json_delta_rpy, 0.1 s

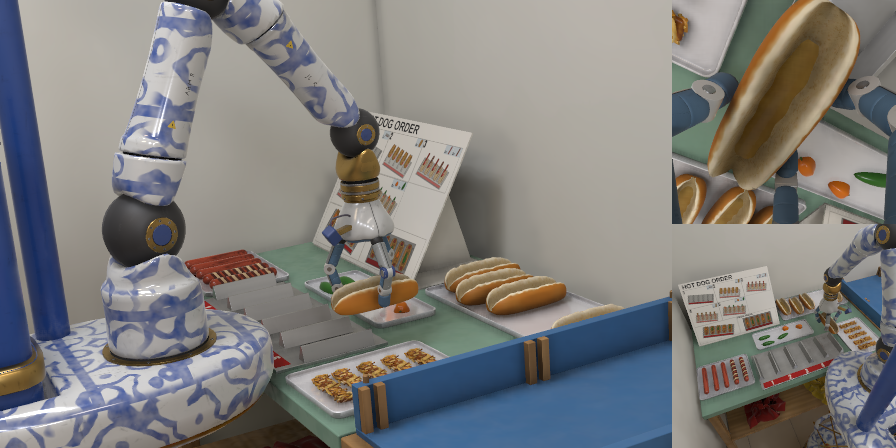R 408 29 83, 1 -1 -100, -3 100 -1, 61, tips 0 -41 147, 31 20 147, -31 20 146. Base. Camera -297 -1445 609, 40 89 -24, 90 -43 -9

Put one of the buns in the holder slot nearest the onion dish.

{"arm": {"position": {"x": -17.0, "y": 8.5, "z": 0.2}, "rotation": {"roll": -0.1, "pitch": 0.1, "yaw": -0.3}, "grip": 0.42}}
